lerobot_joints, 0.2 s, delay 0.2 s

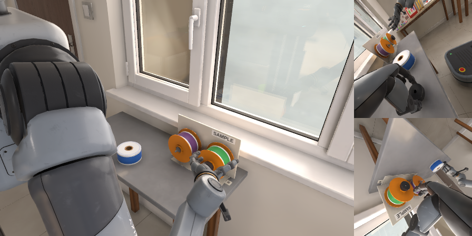R joints -9 43 -37 104 -32 7 -56, 516 -136 170, 99 16 1, -14 86 -49, 96, tips 17 -20 118, 30 112 120, 6 114 120, -19 113 117. L joints 19 85 -66 95 138 -30 -98, 359 405 24, 1 2 -100, -39 92 2, 23, tips 16 -18 124, 26 -70 125, 6 -44 69, -13 -41 61. Torso joints 730. Camera -1 -519 684, 58 65 -49, 75 -66 2
{"right_j1.pos": -9.5, "right_j2.pos": 43.5, "right_j3.pos": -37.1, "right_j4.pos": 104.2, "right_j5.pos": -32.1, "right_j6.pos": 6.8, "right_j7.pos": -55.5, "right_grip.pos": 100, "right_thumb_x.pos": 17.3, "right_thumb_y.pos": -19.7, "right_thumb_z.pos": 118.4, "right_index_x.pos": 29.8, "right_index_y.pos": 112.2, "right_index_z.pos": 119.5, "right_middle_x.pos": 5.6, "right_middle_y.pos": 113.9, "right_middle_z.pos": 120.5, "right_ring_x.pos": -18.6, "right_ring_y.pos": 113.1, "right_ring_z.pos": 117.5, "left_j1.pos": 19.0, "left_j2.pos": 85.1, "left_j3.pos": -66.0, "left_j4.pos": 95.0, "left_j5.pos": 138.3, "left_j6.pos": -30.1, "left_j7.pos": -98.2, "left_grip.pos": 24, "left_thumb_x.pos": 15.8, "left_thumb_y.pos": -17.5, "left_thumb_z.pos": 123.6, "left_index_x.pos": 25.6, "left_index_y.pos": -69.6, "left_index_z.pos": 124.9, "left_middle_x.pos": 5.6, "left_middle_y.pos": -44.1, "left_middle_z.pos": 68.8, "left_ring_x.pos": -13.3, "left_ring_y.pos": -40.7, "left_ring_z.pos": 60.9, "t1.pos": 729.7}

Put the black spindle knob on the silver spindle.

{"right_j1.pos": -9.3, "right_j2.pos": 43.5, "right_j3.pos": -37.2, "right_j4.pos": 104.2, "right_j5.pos": -32.1, "right_j6.pos": 6.7, "right_j7.pos": -55.5, "right_grip.pos": 100, "right_thumb_x.pos": 17.2, "right_thumb_y.pos": -19.6, "right_thumb_z.pos": 118.4, "right_index_x.pos": 30.0, "right_index_y.pos": 112.3, "right_index_z.pos": 119.5, "right_middle_x.pos": 5.6, "right_middle_y.pos": 114.4, "right_middle_z.pos": 120.1, "right_ring_x.pos": -18.3, "right_ring_y.pos": 112.9, "right_ring_z.pos": 117.6, "left_j1.pos": 27.2, "left_j2.pos": 92.8, "left_j3.pos": -75.8, "left_j4.pos": 111.6, "left_j5.pos": 117.0, "left_j6.pos": -17.1, "left_j7.pos": -83.9, "left_grip.pos": 8, "left_thumb_x.pos": 18.1, "left_thumb_y.pos": -32.4, "left_thumb_z.pos": 121.4, "left_index_x.pos": 24.6, "left_index_y.pos": -55.1, "left_index_z.pos": 121.6, "left_middle_x.pos": 5.6, "left_middle_y.pos": -44.1, "left_middle_z.pos": 63.9, "left_ring_x.pos": -13.3, "left_ring_y.pos": -41.7, "left_ring_z.pos": 57.8, "t1.pos": 729.7}
